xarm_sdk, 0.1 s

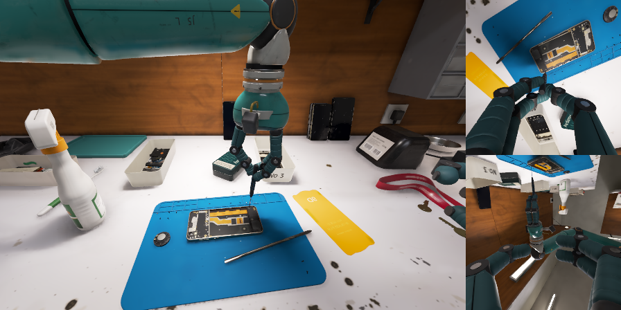R 338 -223 932, 50 87 0, -87 50 -1, 33, tips 0 -26 130, 12 25 131, -12 24 131. L 479 -48 863, 1 1 -100, 37 93 1, 0, tips 0 9 145, 12 -7 147, -12 3 143. Base. Head -1 29. Camera 198 -1 1047, 88 -1 -48, -1 -100 0
right.set_servo_cartesian([338.0, -222.6, 932.2, -105.0, 89.7, -45.0])
right.set_gripper_position(225)
right.move_thumb(0.0, -26.0, 129.7)
right.move_index(11.5, 24.7, 131.1)
right.move_middle(-11.5, 24.5, 130.7)
left.set_servo_cartesian([479.3, -47.5, 862.6, 179.5, 0.2, 158.2])
left.set_gripper_position(0)
left.move_thumb(0.0, 8.6, 145.2)
left.move_index(11.5, -7.4, 147.0)
left.move_middle(-11.5, 2.6, 143.4)
base.move(0.0, 0.0, 0.0)
head.move(-0.6, 28.5)

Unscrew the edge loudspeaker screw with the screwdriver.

right.set_servo_cartesian([338.3, -222.3, 932.0, -107.1, 89.7, -47.0])
right.set_gripper_position(227)
right.move_thumb(0.0, -25.6, 130.0)
right.move_index(11.5, 24.8, 131.0)
right.move_middle(-11.5, 24.9, 130.5)
left.set_servo_cartesian([481.3, -46.6, 861.6, 180.0, 0.4, 173.7])
left.move_thumb(0.0, -3.5, 139.9)
left.move_index(11.5, 10.0, 138.6)
left.move_middle(-11.5, 5.7, 142.0)
base.move(-0.1, -0.1, 0.0)
head.move(-0.6, 28.3)
